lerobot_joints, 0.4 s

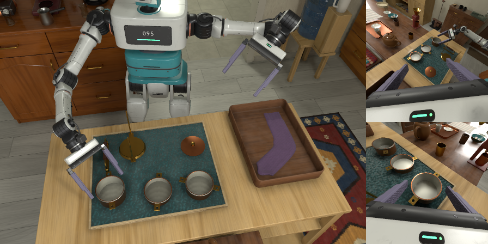R joints 61 24 -48 58 -102 55 -35, 720 -116 85, 49 57 -66, 76 -65 0, 128. L joints 74 87 -36 97 -58 84 -6, 450 373 381, 51 -58 -64, -54 -79 29, 128. Torso joints 330. Base. Camera 1241 199 1086, -64 -3 -77, -5 100 0
{"right_j1.pos": 61.1, "right_j2.pos": 24.5, "right_j3.pos": -48.2, "right_j4.pos": 57.9, "right_j5.pos": -101.5, "right_j6.pos": 55.3, "right_j7.pos": -35.1, "right_grip.pos": 100, "left_j1.pos": 73.6, "left_j2.pos": 86.7, "left_j3.pos": -35.6, "left_j4.pos": 97.2, "left_j5.pos": -57.8, "left_j6.pos": 84.5, "left_j7.pos": -6.3, "left_grip.pos": 100, "t1.pos": 329.9, "forward.pos": 0.0, "left.pos": 0.0, "turn_left.pos": 0.0}

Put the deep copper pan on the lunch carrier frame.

{"right_j1.pos": 61.3, "right_j2.pos": 20.1, "right_j3.pos": -48.6, "right_j4.pos": 50.5, "right_j5.pos": -101.1, "right_j6.pos": 52.7, "right_j7.pos": -39.4, "right_grip.pos": 100, "left_j1.pos": 73.6, "left_j2.pos": 86.7, "left_j3.pos": -35.6, "left_j4.pos": 97.2, "left_j5.pos": -57.8, "left_j6.pos": 84.5, "left_j7.pos": -6.3, "left_grip.pos": 100, "t1.pos": 330.0, "forward.pos": 0.0, "left.pos": 0.0, "turn_left.pos": 0.0}
